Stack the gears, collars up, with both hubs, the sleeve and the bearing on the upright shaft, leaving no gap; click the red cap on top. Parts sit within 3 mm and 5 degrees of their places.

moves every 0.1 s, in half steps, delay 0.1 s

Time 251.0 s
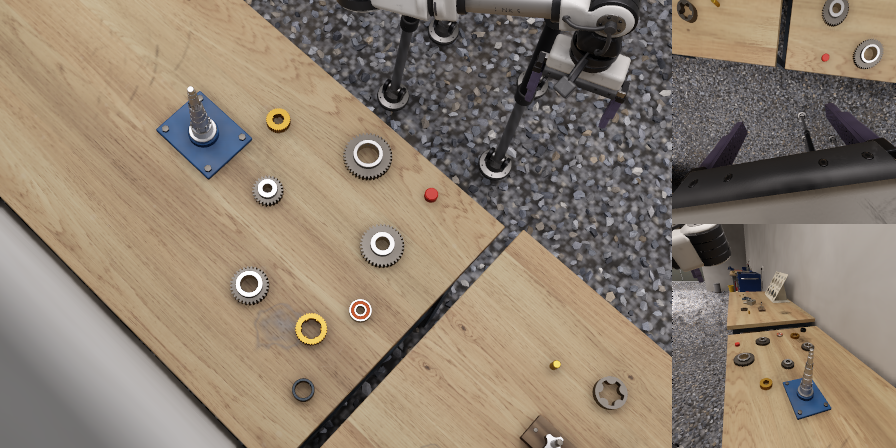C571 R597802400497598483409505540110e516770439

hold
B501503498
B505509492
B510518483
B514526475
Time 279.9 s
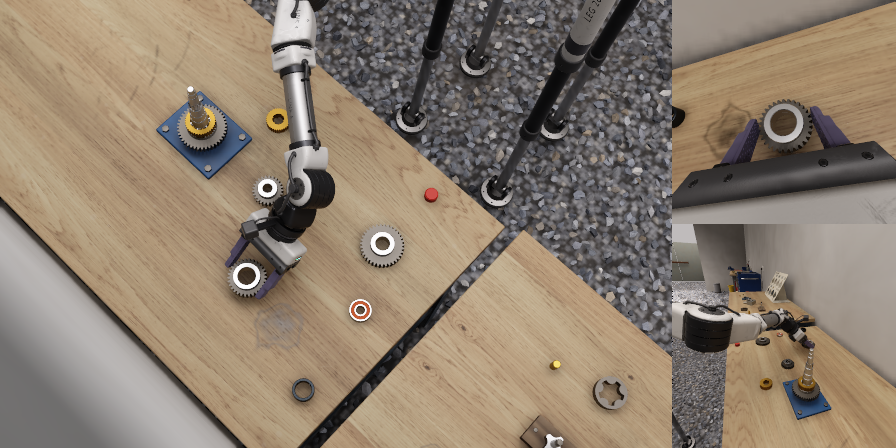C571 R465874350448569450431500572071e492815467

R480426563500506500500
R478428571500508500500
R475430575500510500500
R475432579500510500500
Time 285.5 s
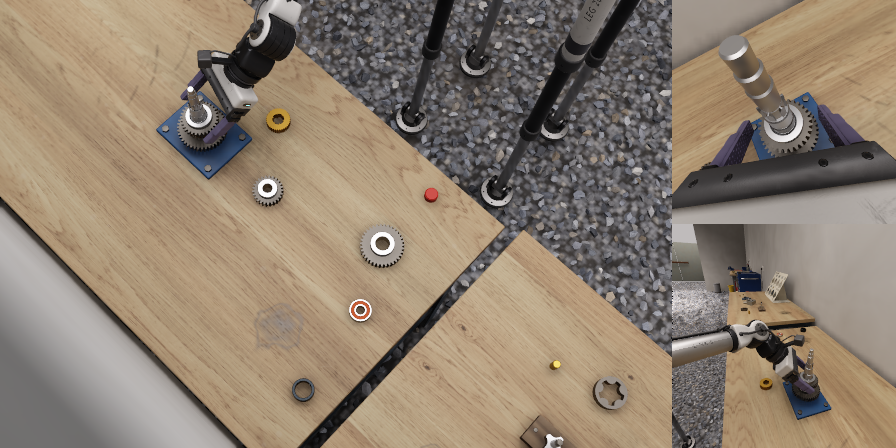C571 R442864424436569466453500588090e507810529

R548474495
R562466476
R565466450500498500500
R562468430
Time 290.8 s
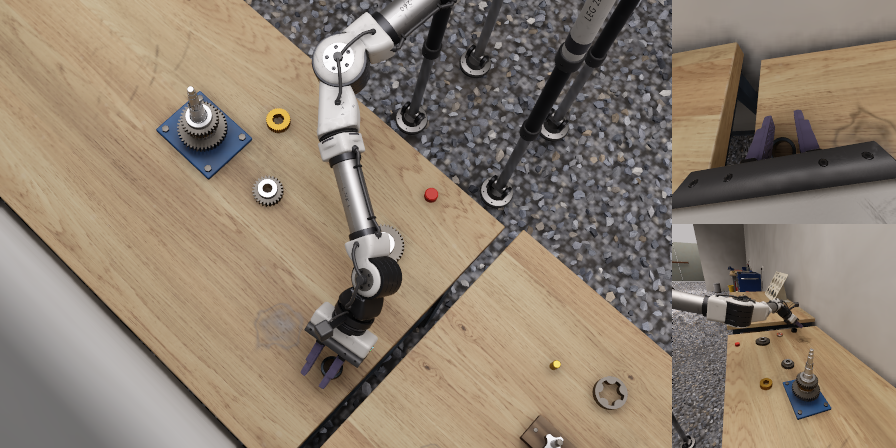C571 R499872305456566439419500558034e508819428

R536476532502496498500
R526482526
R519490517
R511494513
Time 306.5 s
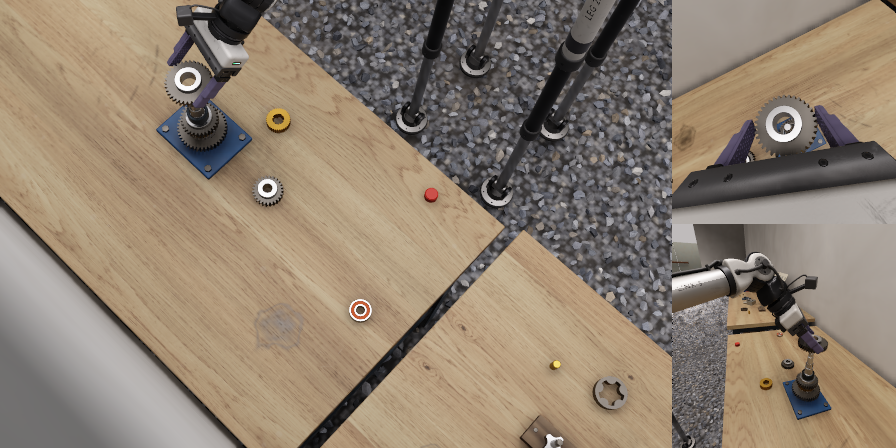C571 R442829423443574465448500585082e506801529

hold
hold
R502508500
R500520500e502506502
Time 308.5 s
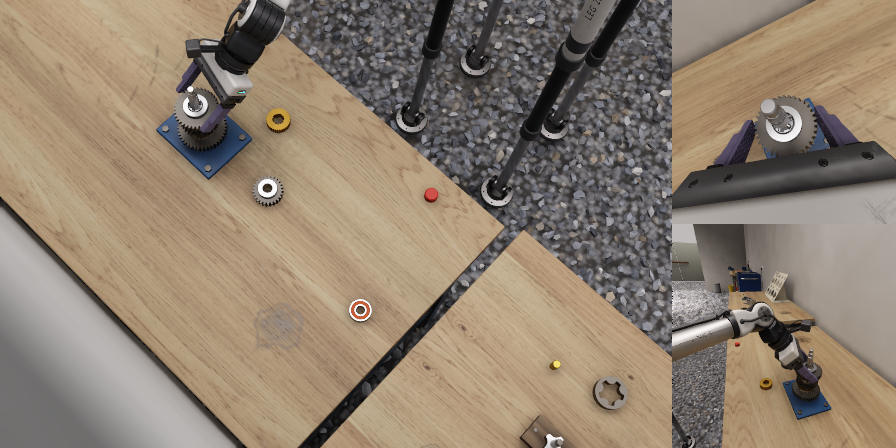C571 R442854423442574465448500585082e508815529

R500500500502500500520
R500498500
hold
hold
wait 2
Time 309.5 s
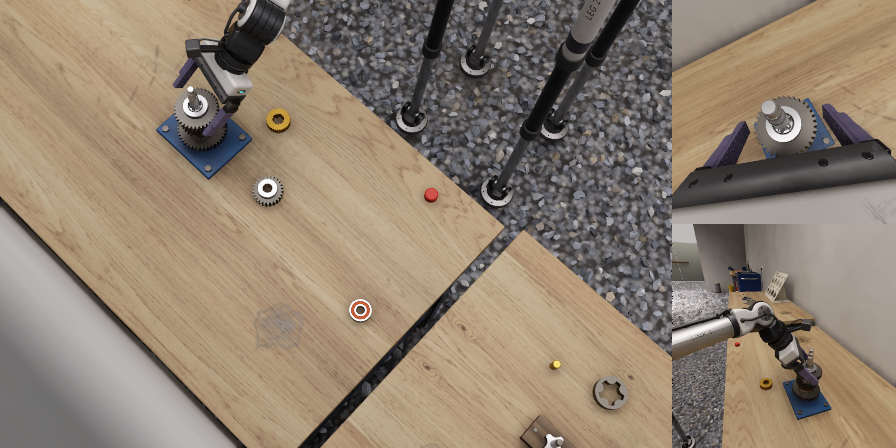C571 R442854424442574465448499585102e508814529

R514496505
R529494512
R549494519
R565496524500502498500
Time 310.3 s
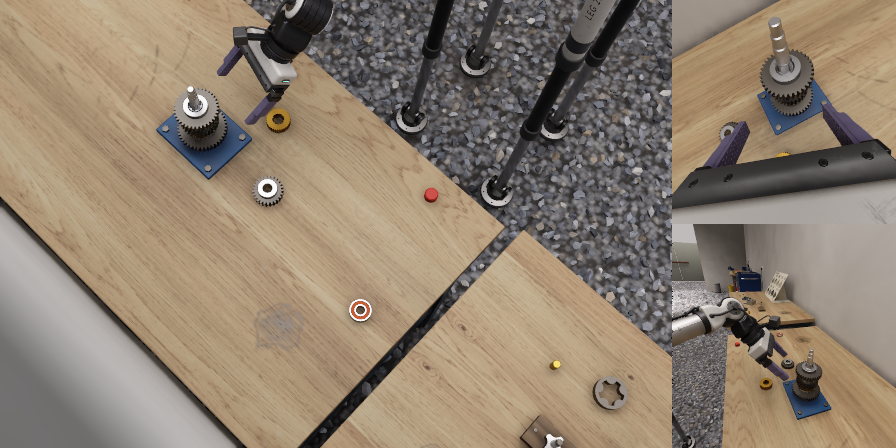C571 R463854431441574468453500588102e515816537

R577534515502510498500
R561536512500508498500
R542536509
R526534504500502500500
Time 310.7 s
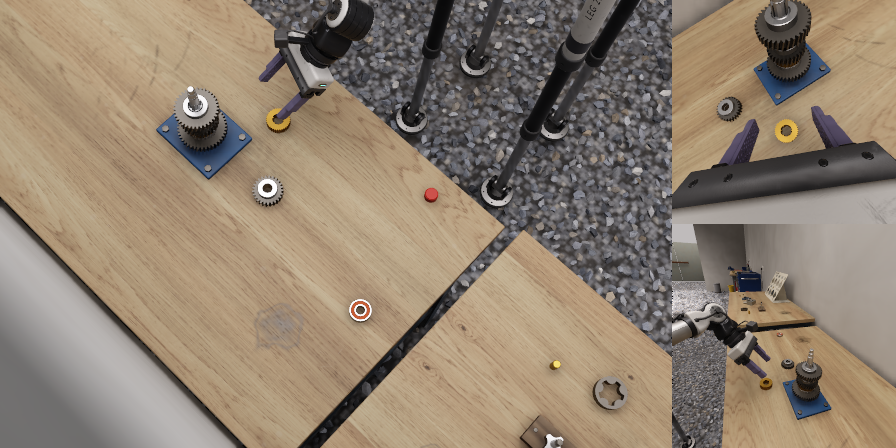C571 R479862434440575473459500591074e519822540

R514528501
R506520500
R502510500
R500504500
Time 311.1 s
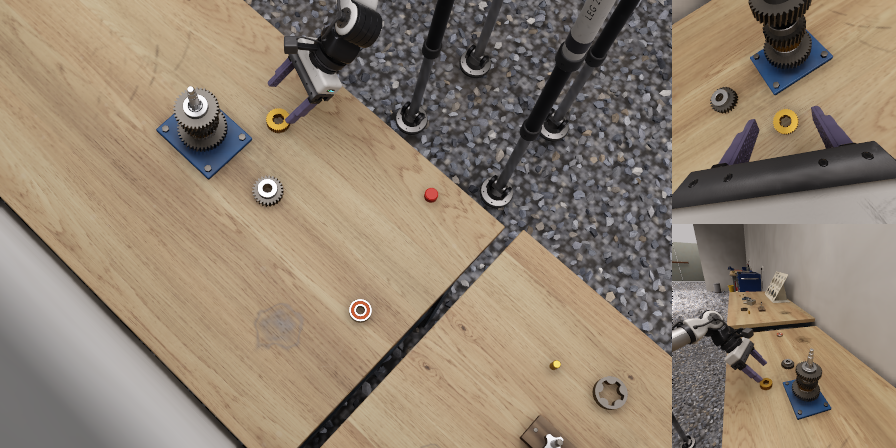C571 R481867434440575473459500591074e521825541

R500502500
hold
hold
R492514496
R487530491
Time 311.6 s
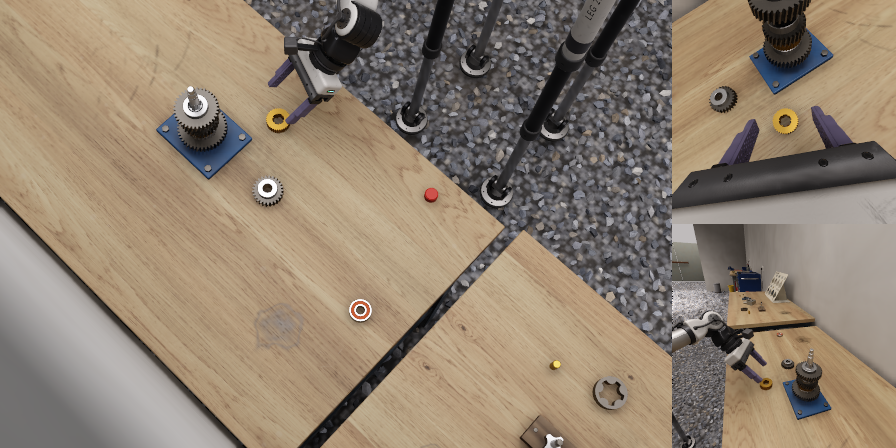C571 R481867434440575473459500591074e522825541

R485546487
R487554487e501530484
R491550491e505530488
R496538498500500500462
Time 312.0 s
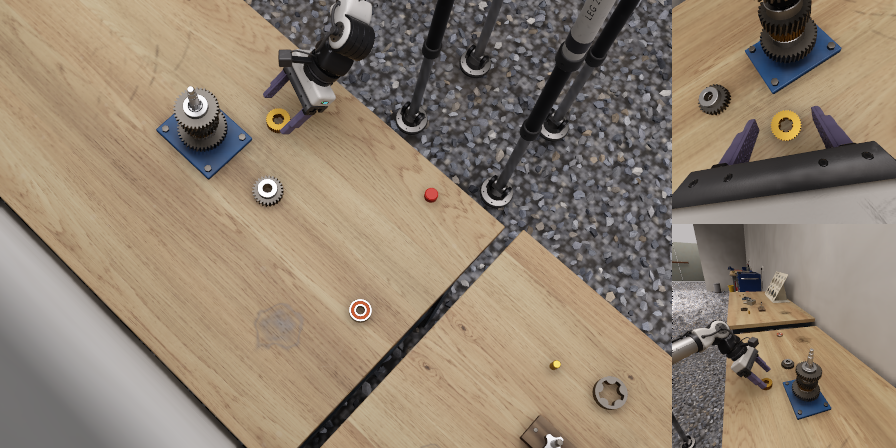C571 R478876432440575473459500591074e521829538

R500522500
R500510500
R500504500
R500502500
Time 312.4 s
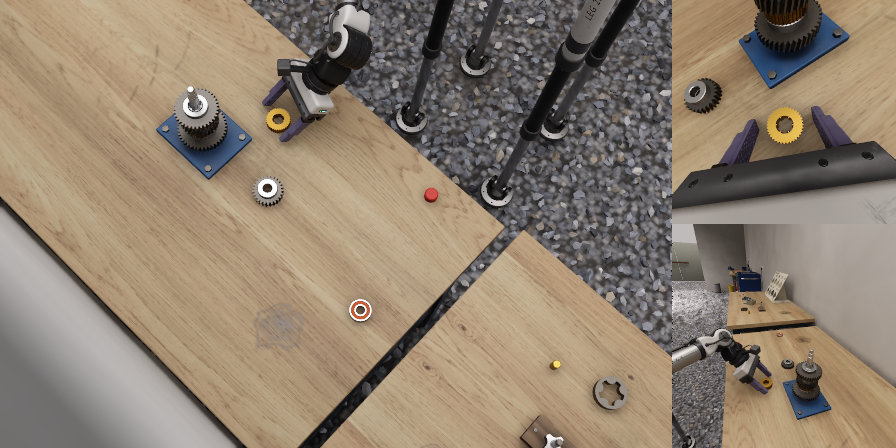C571 R478882431440575473459500591074e522832537

hold
hold
hold
hold
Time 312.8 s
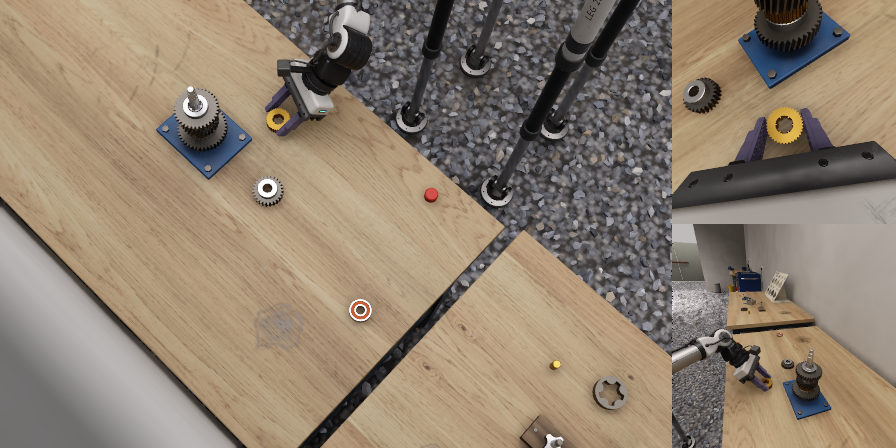C571 R478882431440575473459500591047e522832537

R498484500
R496466500
R490442499
R482424497e480466497
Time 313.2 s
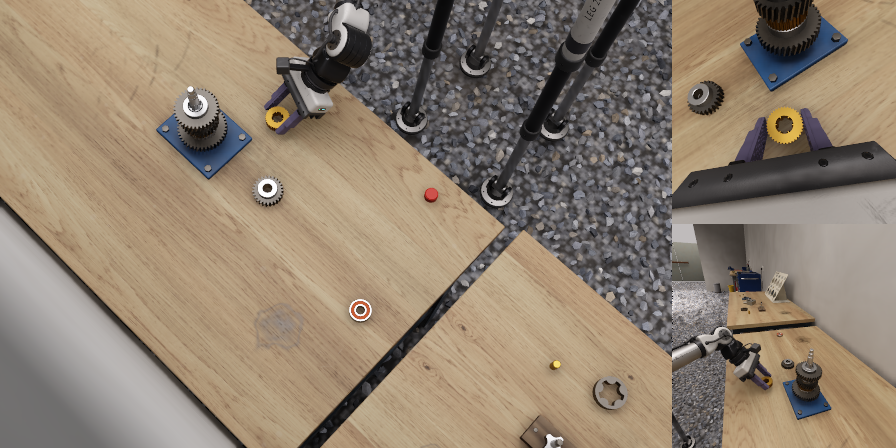C571 R477879431440575473459500591047e521830537

R472412494e476460495
R466406492500498500500e472450492
R458402493500496500500e474448492
R454404491e473446486
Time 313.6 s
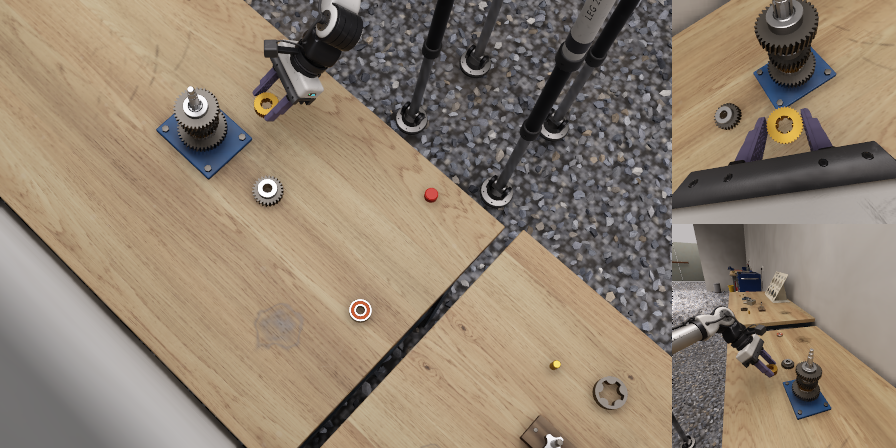C571 R472861430440575473459500591047e516821536

R448408491500498500500
R445412489500496500500
R439416488
R433424488500498502500
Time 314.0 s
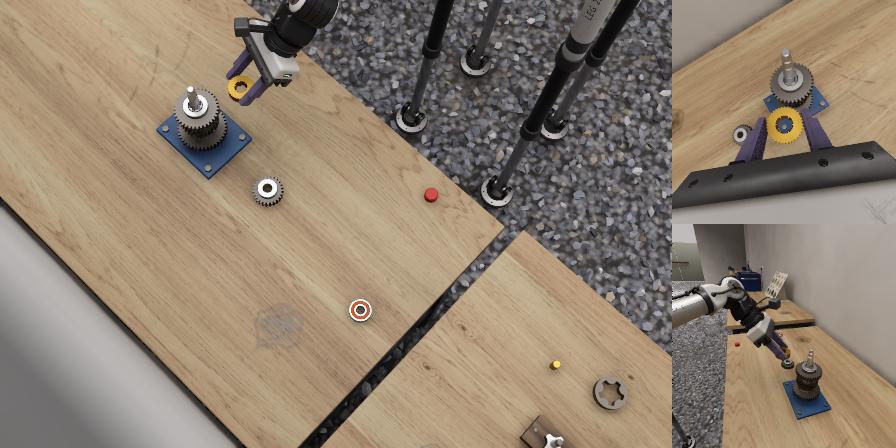C571 R461841428441576472456500590046e510810534

R433440488
R437460488
R448484491
R462502494
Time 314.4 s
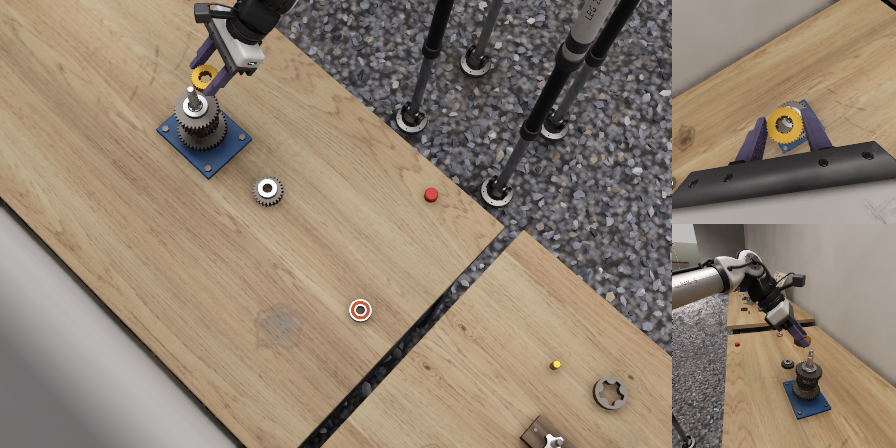C571 R447828425441576471455500589046e505802528

R478510497
R492510500
R500508500
hold
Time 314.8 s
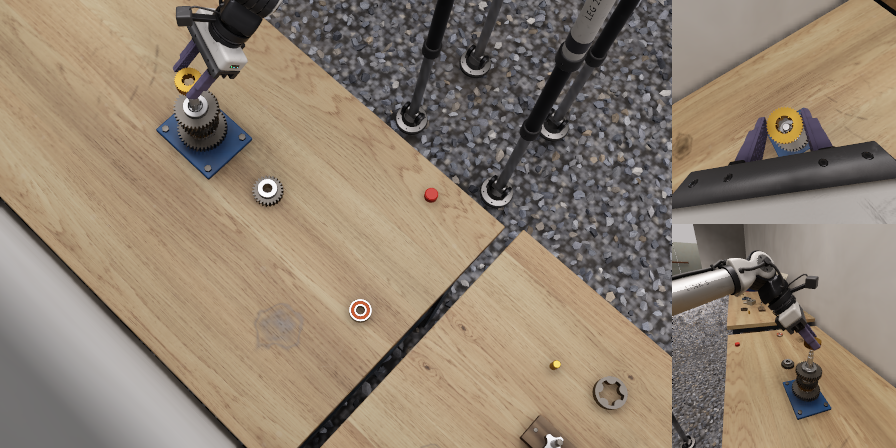C571 R442829424441575471455499589046e504803526

R500502500
hold
hold
hold
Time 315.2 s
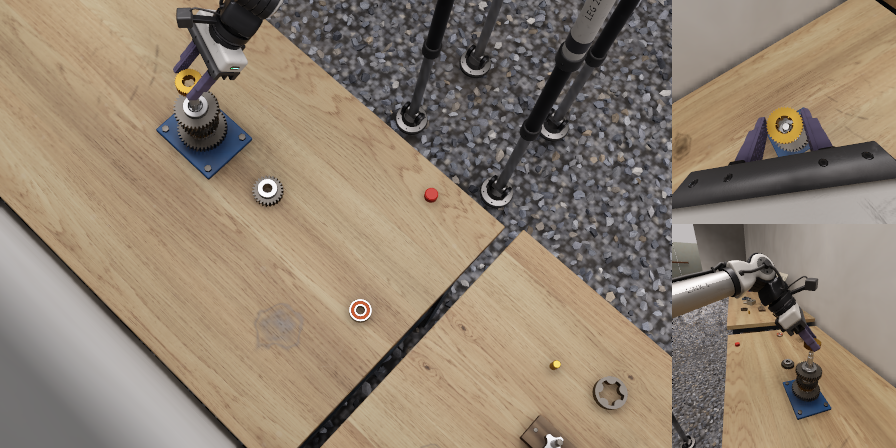C571 R442830424441575471455499590046e504803526

R500510498500498500500
R498524498
R498532498
R500534500
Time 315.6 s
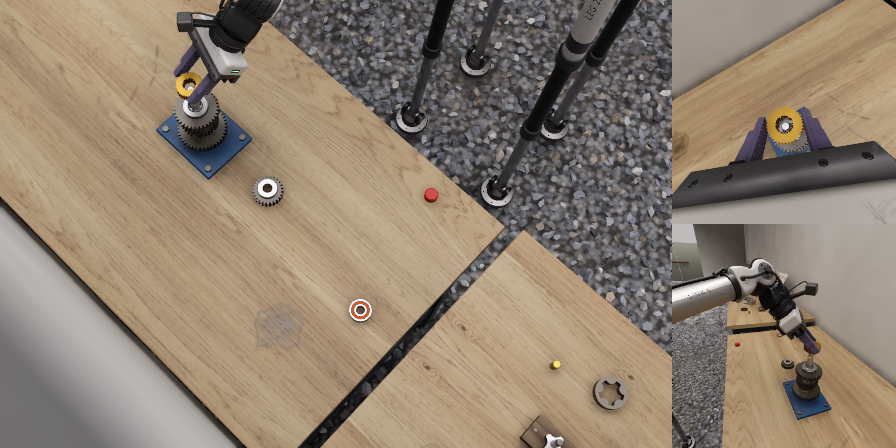C571 R441833423441575471455499589046e504805526

R502530500
R502526500
R500528500
R500528500
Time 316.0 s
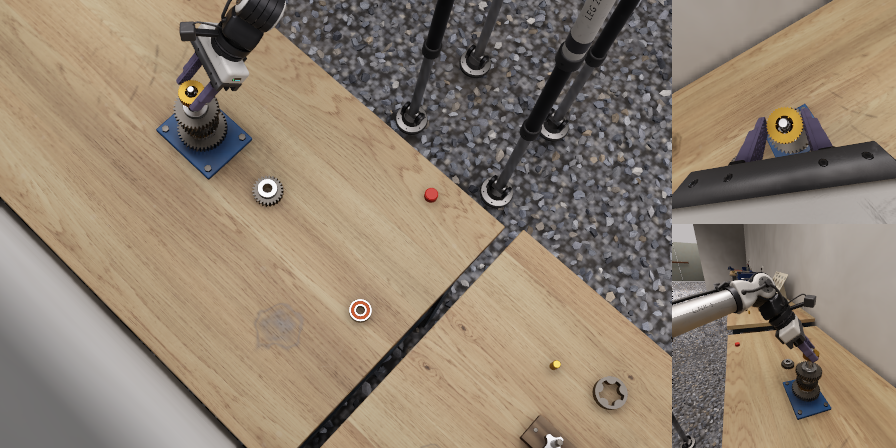C571 R442840423441575471455499589046e505809526

R500526500
R502522500
R500520502
R500518500
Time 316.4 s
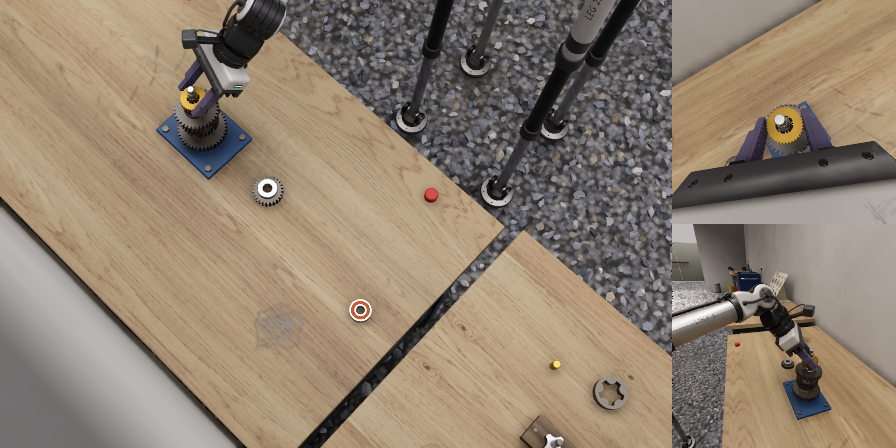C571 R442846423441575471455499589046e506812526

R500516500
R500512500
hold
hold
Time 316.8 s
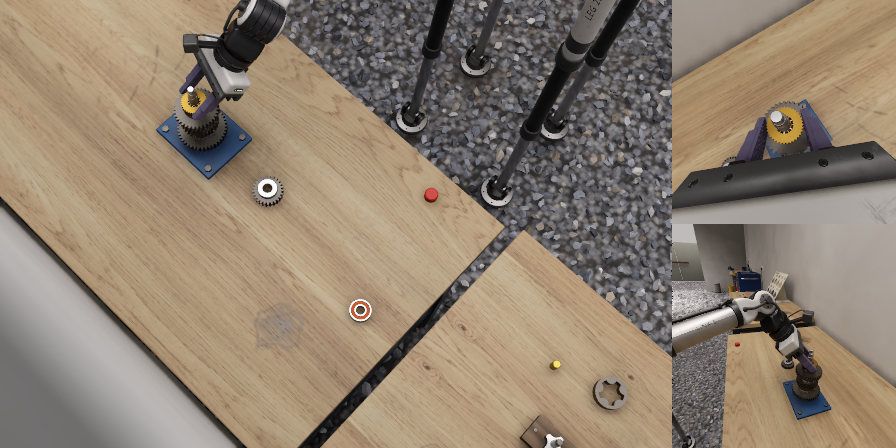C571 R441849423441575470455500589047e506814526

R500500500500500500519
R500498500
hold
hold
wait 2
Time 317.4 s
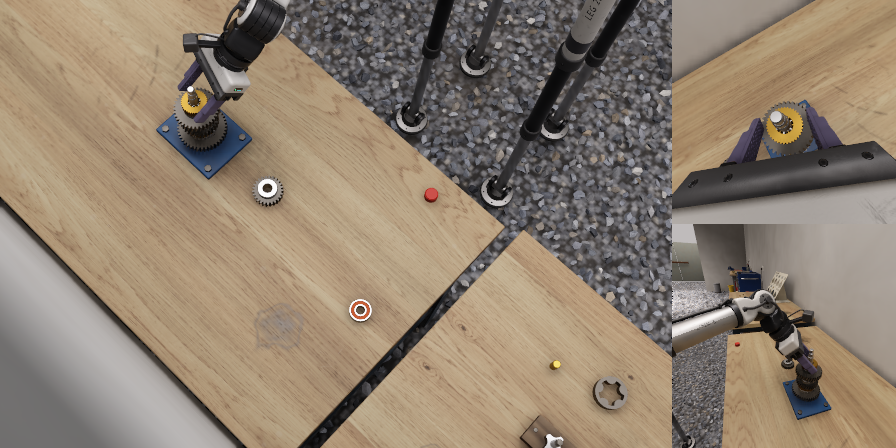C571 R441848423441575470455500589066e506814526

hold
hold
R514494503
R528486502500500500503
R547478491
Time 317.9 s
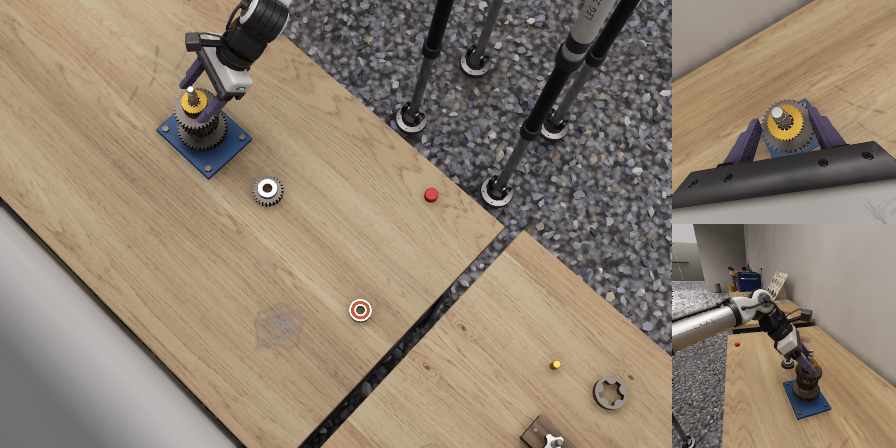C571 R443848424441575470455500589065e506814527

R559476478500498500513
R569484458500496500500
R574496442498494500518
R572516434498494502500
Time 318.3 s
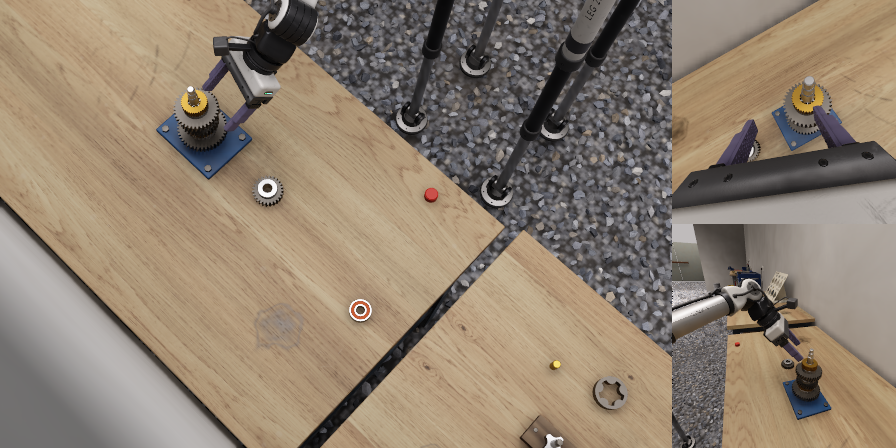C571 R457844417441575469453500588085e505812526

R566534434500492502500
R558550437500492502500
R551560445498492502500
R541562454498494502500
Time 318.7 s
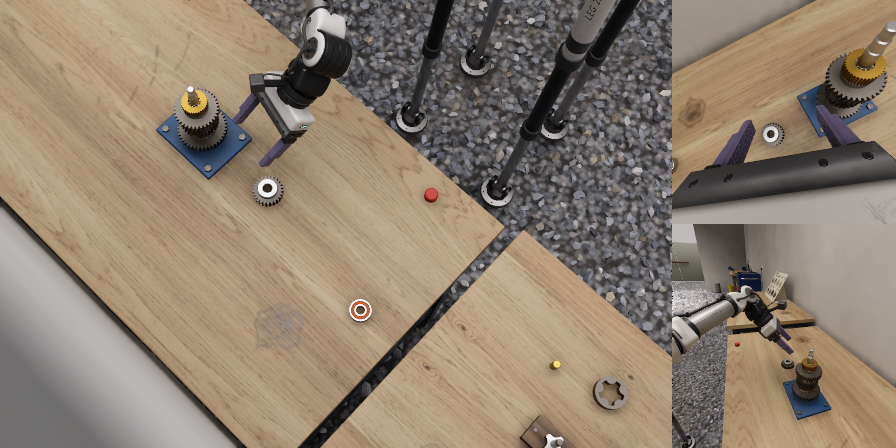C571 R470852404442574465448500586086e501817516

R530558466500496502500
R519552479500496500500
R513542487
R506530494
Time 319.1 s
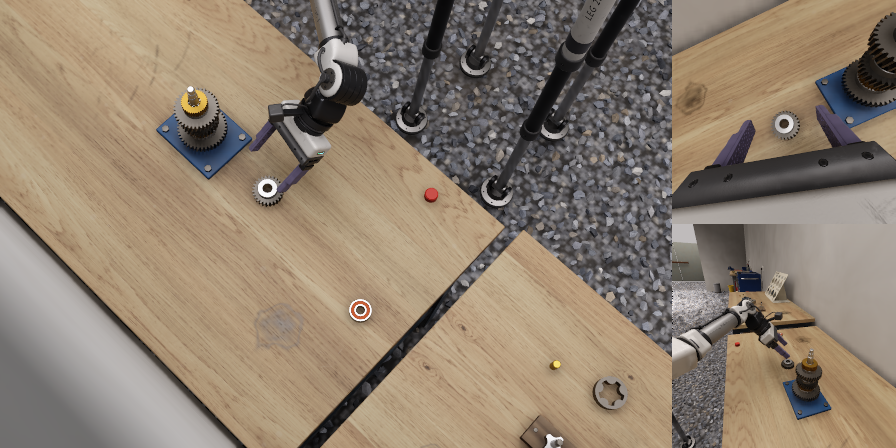C571 R476864398443573463445500584086e500824510

R502518496
R500510500
R500506500
hold
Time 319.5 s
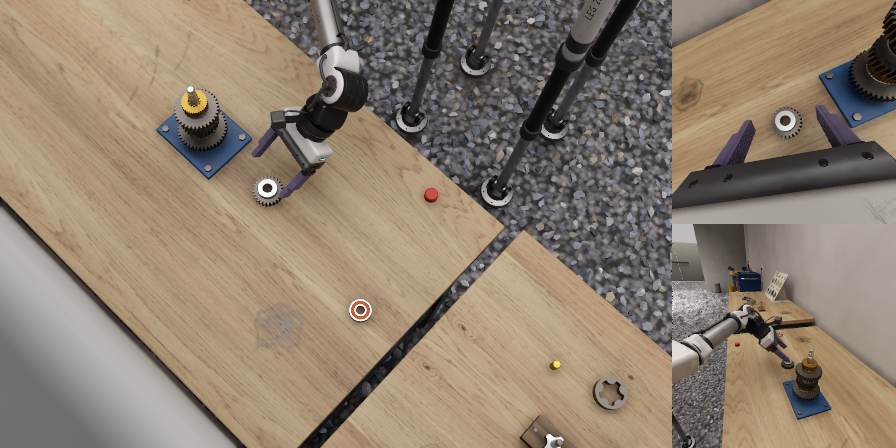C571 R477867397443573463445500584086e501826509

R500500500
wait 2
R494514496
R489530489
R487546487
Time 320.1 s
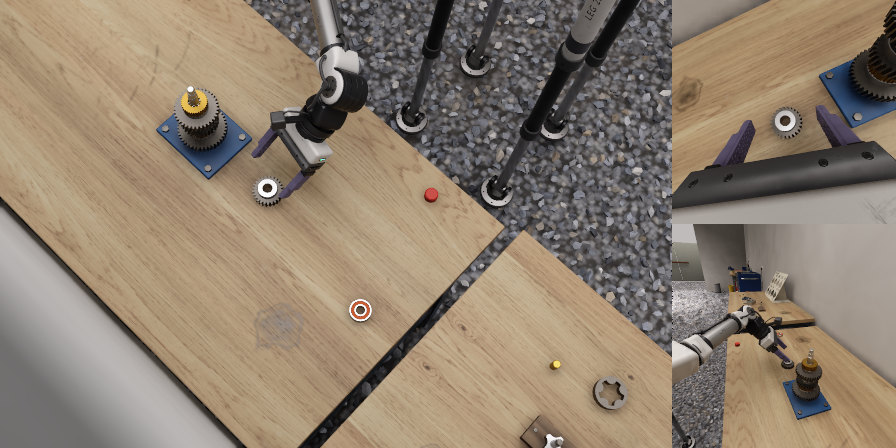C571 R476868397443573463445500584086e501827509

R489552487
R493546492
R496536496500500500462
R498522500
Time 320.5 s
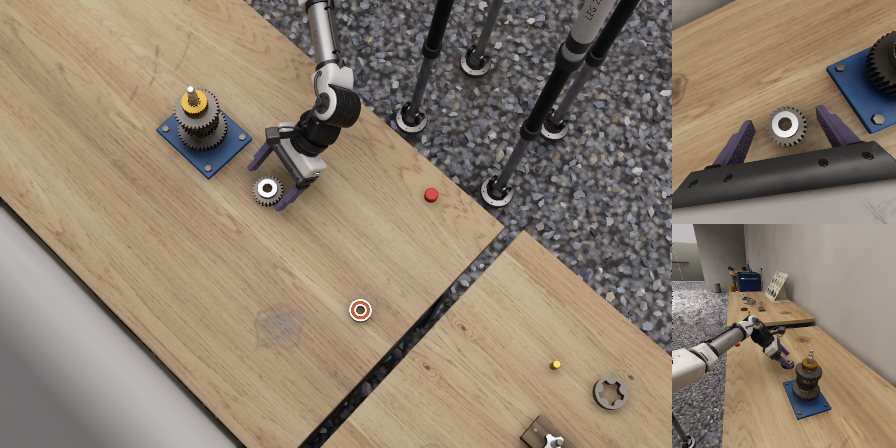C571 R474878394443573463445500584086e502831507

R500512500
R500504500
hold
hold
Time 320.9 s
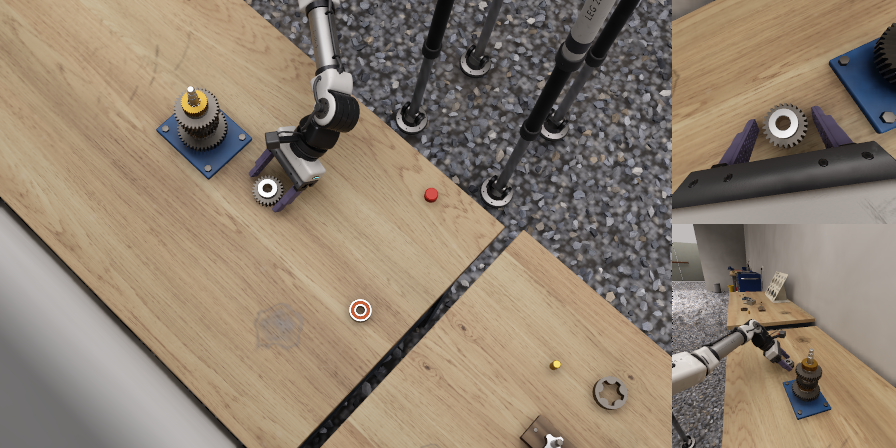C571 R473882394443573463445500584067e502832506

hold
hold
hold
R498484500
R496464504
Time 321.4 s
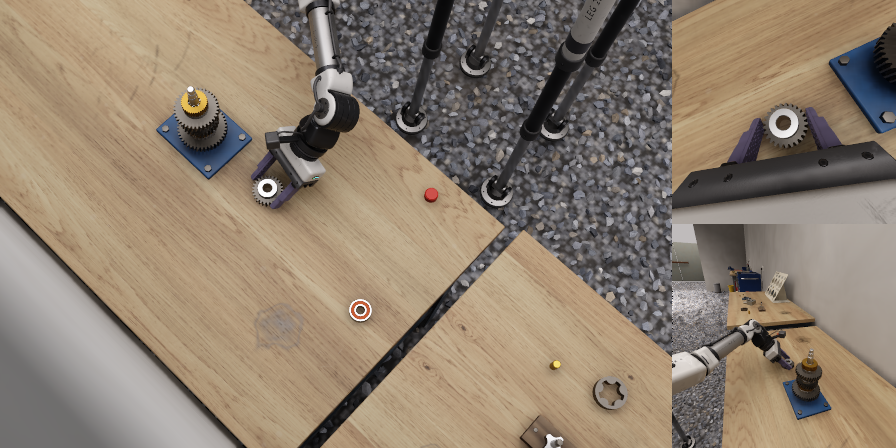C571 R474882394443573463446500584059e502832506

R491438509500502500500
R485418517
R476406525500504500500
R468402530500506502500
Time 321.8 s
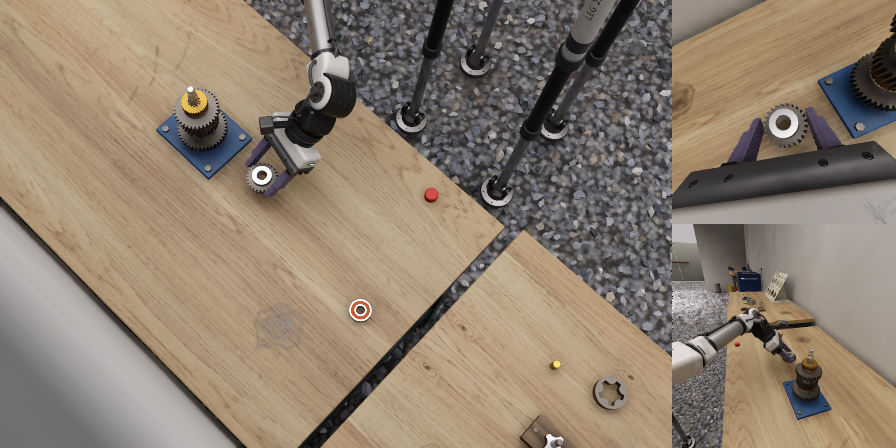C571 R471868397443573464446500584059e500826508

R462402538500508502500
R457404541498510500500
R455406545498510500500
R451410549500508500500
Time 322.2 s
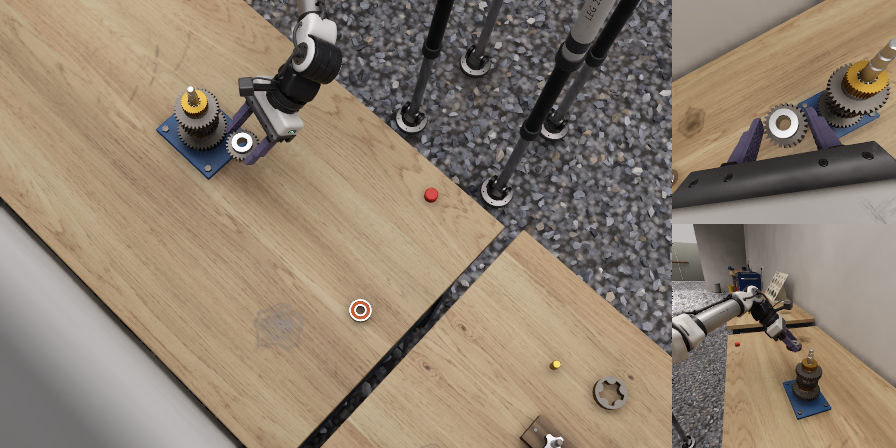C571 R463847405440573467452500588059e499815514

R447418555500508500500
R440428558500508502500
R442446557500506502500
R449464551
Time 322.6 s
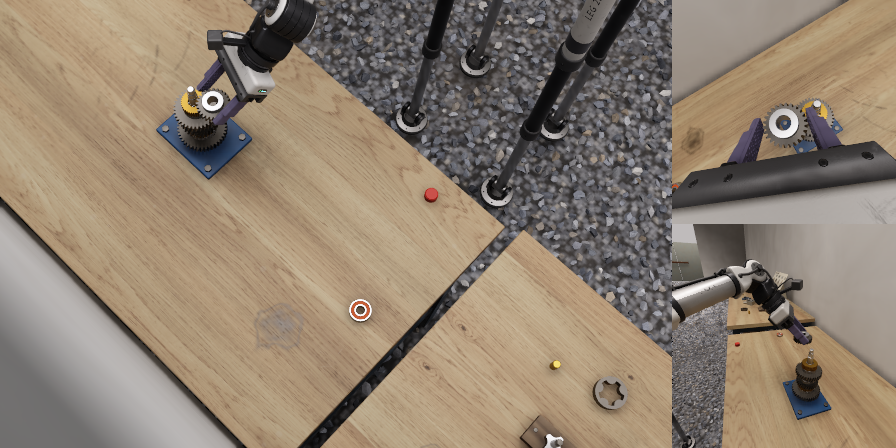C571 R449829418438573471457500590059e502804523

R459486540500502500500
R470502530
R483510517
R494510508
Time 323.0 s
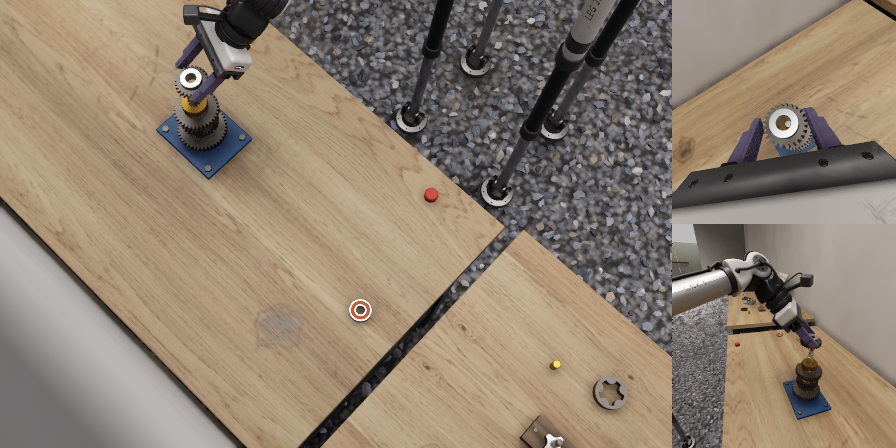C571 R443828424438573471458500591059e504804526

R500508502
hold
hold
R500498500
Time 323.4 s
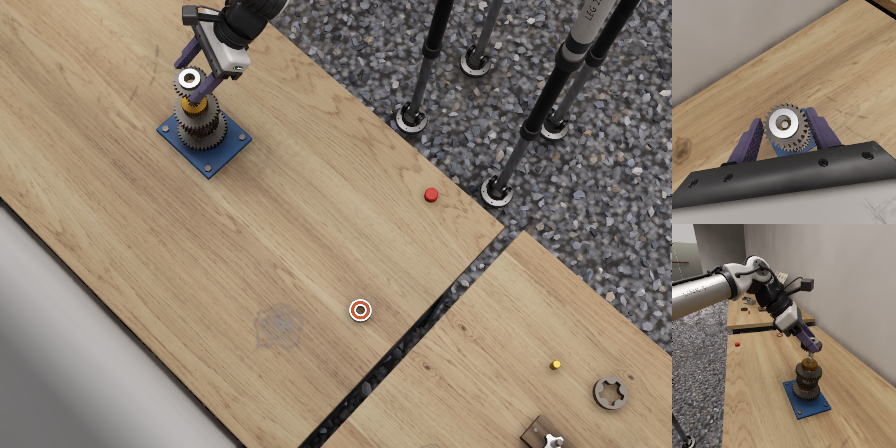C571 R442830424438573471458500591059e505805527

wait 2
R498506496
R496516494
R496526496
R498530500
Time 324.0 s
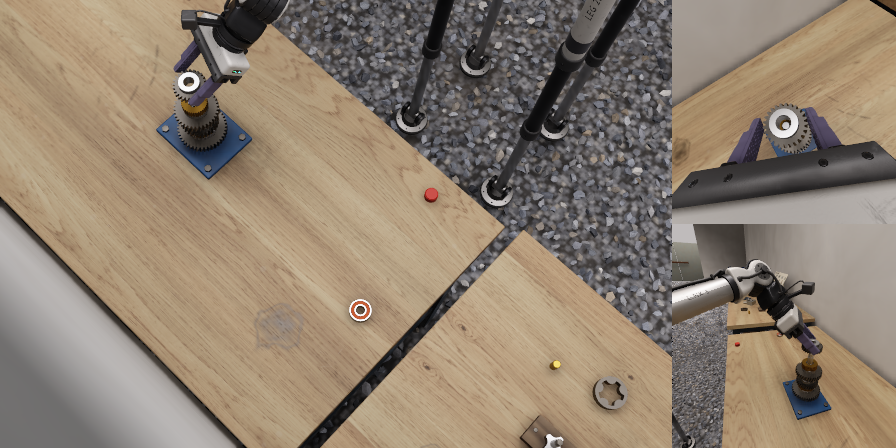C571 R442833424438573471458500591059e505806526

R500528500
R502524500
R502524500
R502524500
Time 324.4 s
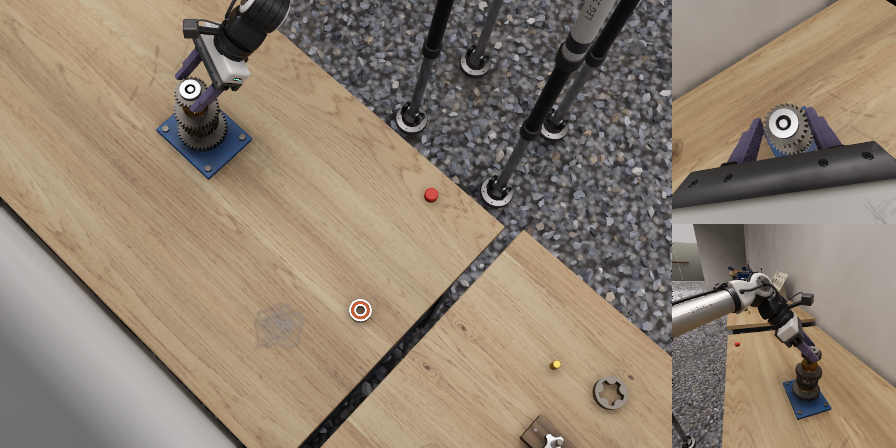C571 R442839423438573471458500591059e505810526

R500522500
R500520500
R500516500
R500510500
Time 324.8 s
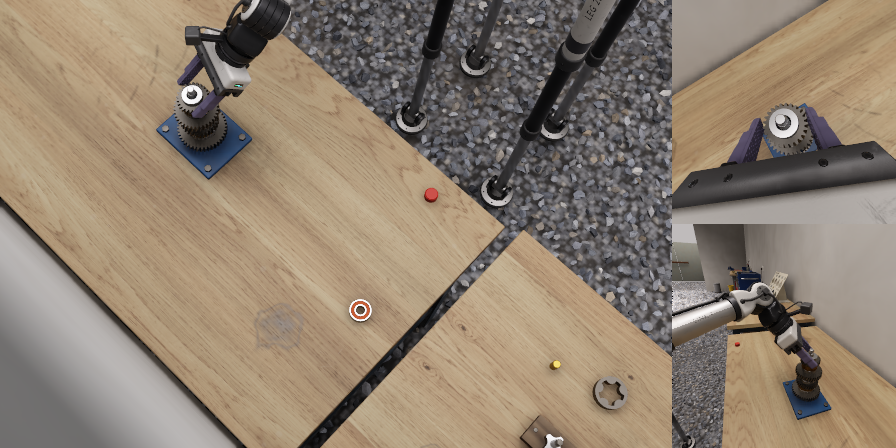C571 R442844423438573471458500591059e506813526

R500504500
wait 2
R500502500500500500519
R500500500
R500498500
hold
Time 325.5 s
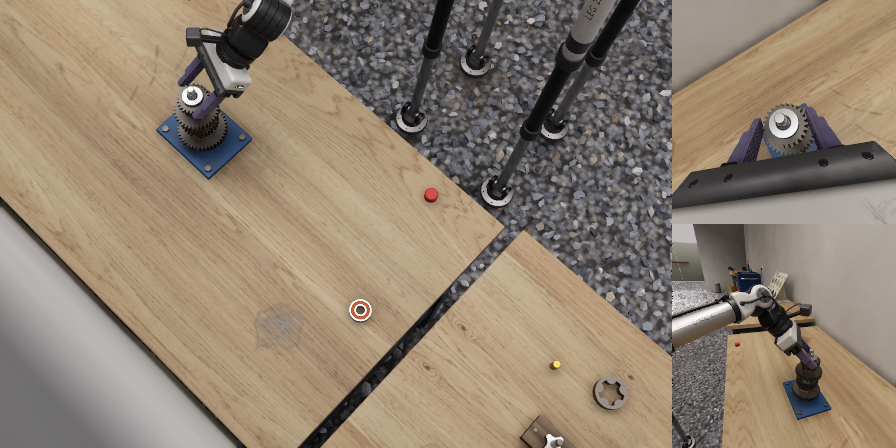C571 R442844423438573471458500591059e506813526

hold
hold
hold
hold
R516496505
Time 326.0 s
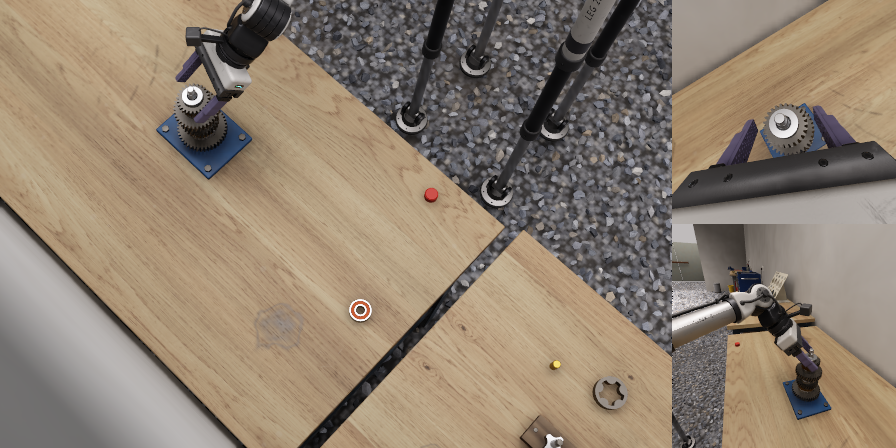C571 R442844423438573471458500591078e506813526

R534490506
R556486499
R573488486
R584494465500498500500
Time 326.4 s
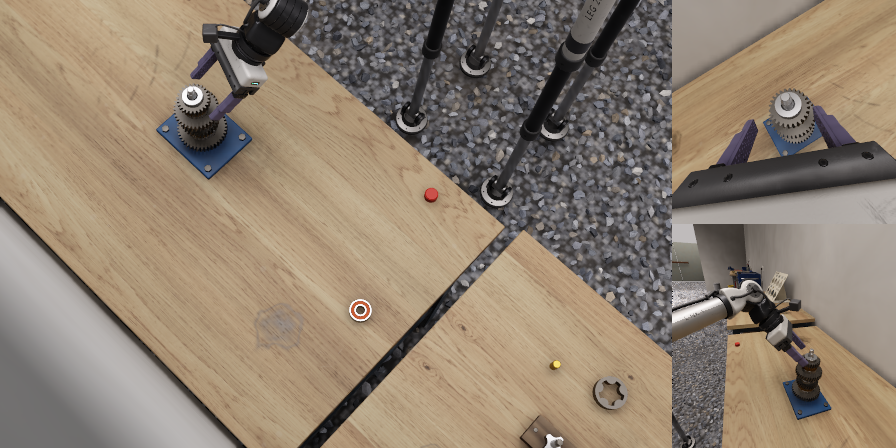C571 R451842424438573471458500591078e507813528

R588500445500494500500
R584506431500490500500
R581512423500486500500
R575514416500484500500
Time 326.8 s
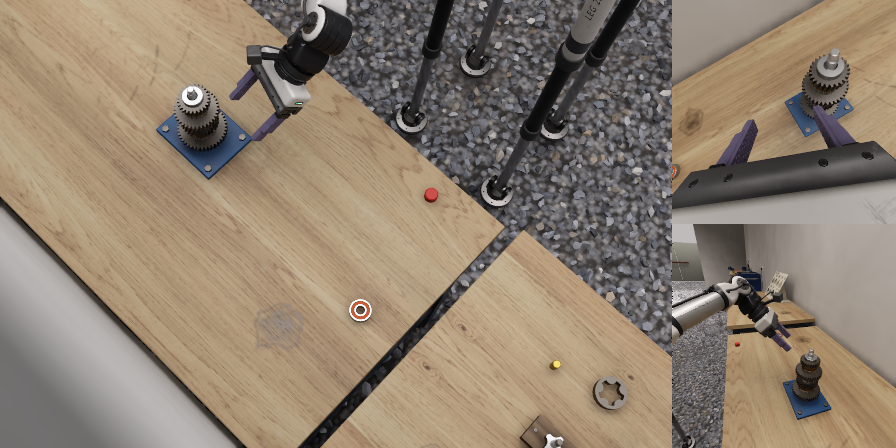C571 R469842412439572468453500588078e503814522

R571516414500480500500
R568518412500480500500
R568520412500478500497
R566520410500478502500
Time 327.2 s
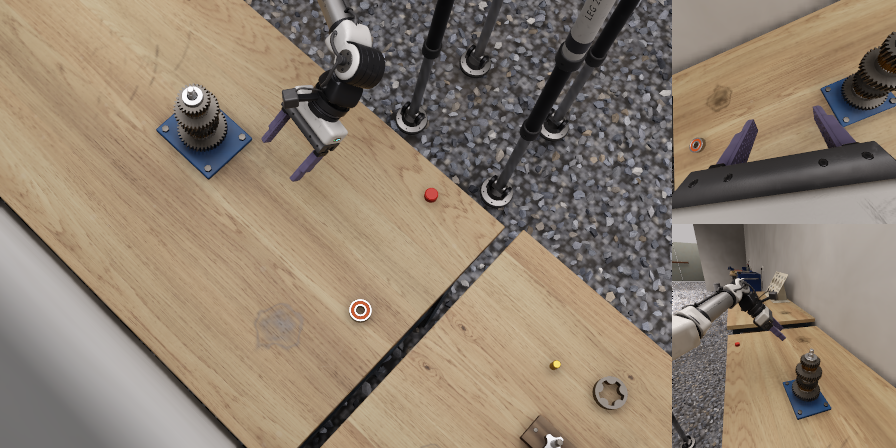C571 R484846393444572460441500581078e497815507

R564522410498478502500
R562524410498478500493
R560526410498478500490
R560526408500478500500
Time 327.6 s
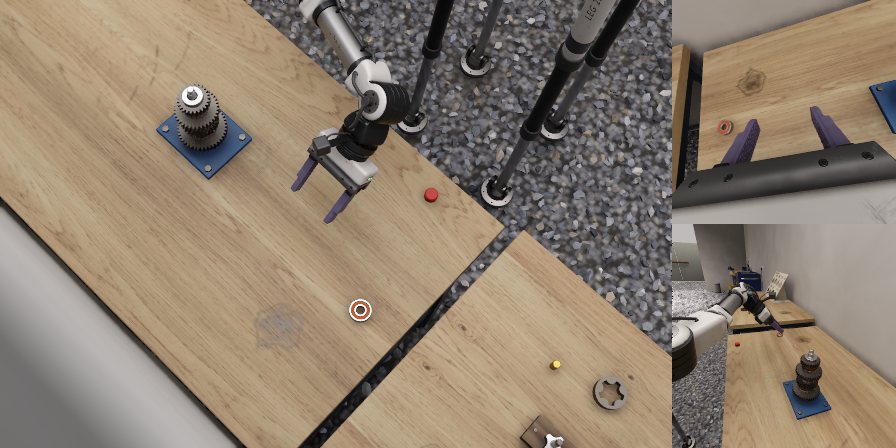C571 R498851374451572450429500570068e493817489

R560528410500480500500
R558530409498482502500
R555534413498484502500
R549534423498488500500
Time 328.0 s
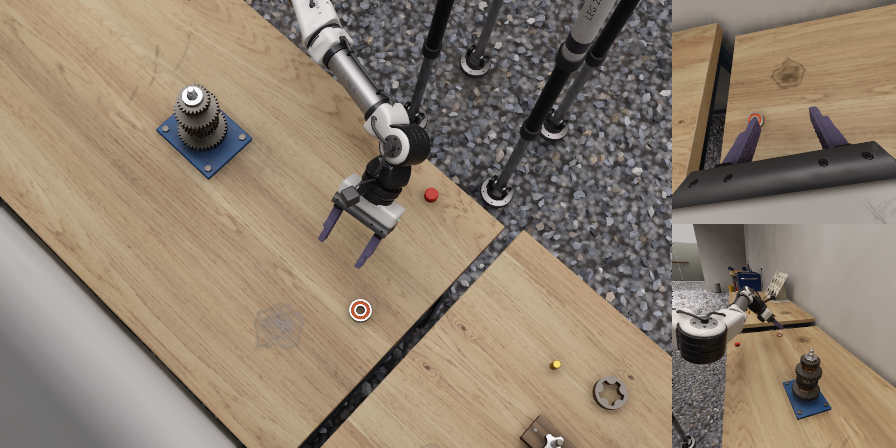C571 R511857354458571444420499559068e493820471

R540534436
R531530452500496500500
R522528465500498500500
R511522481
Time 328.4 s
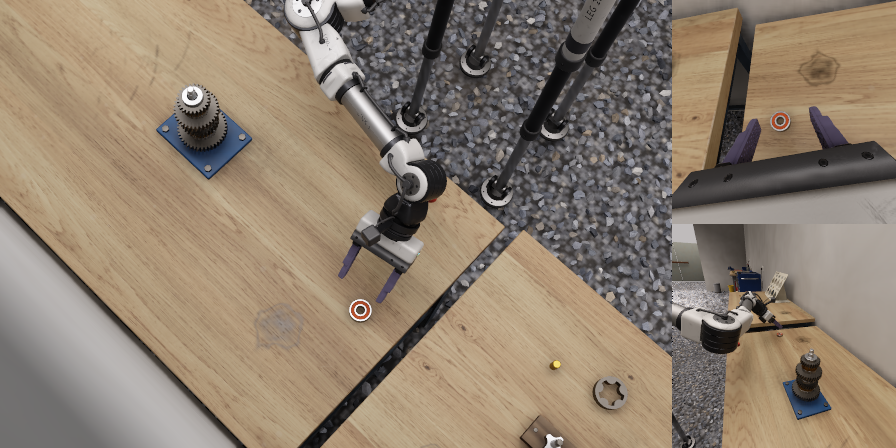C571 R519864342461571442417499556068e497823456

R507518490
R502510498
R500506500
hold
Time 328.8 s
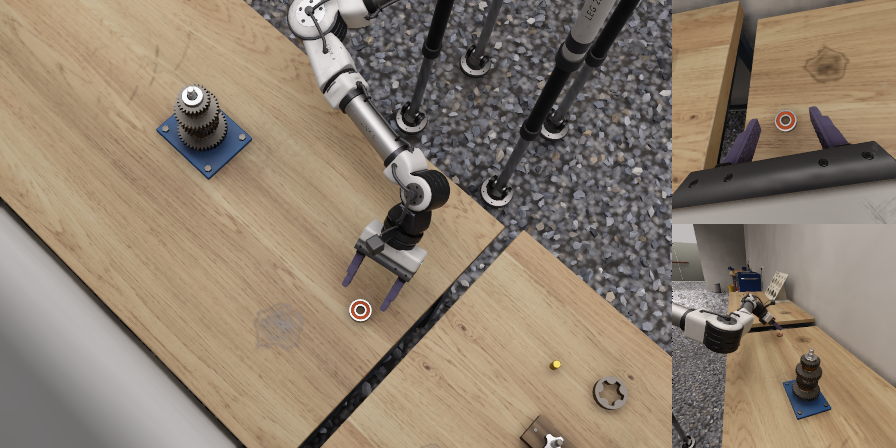C571 R520867340460571442417500556068e498825453

hold
hold
R496512492
R493528484
R491542479
